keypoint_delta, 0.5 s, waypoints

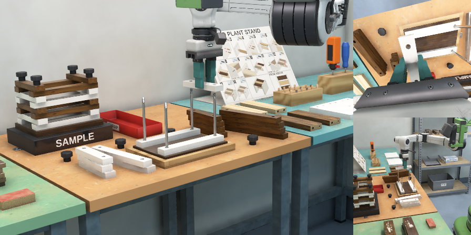R 71 292 1625, 0 100 0, -79 0 -62, 29. Base. Camera 1280, -1 23 97, 100 3 0

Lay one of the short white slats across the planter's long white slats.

R500570500478501482523501517 B500500500
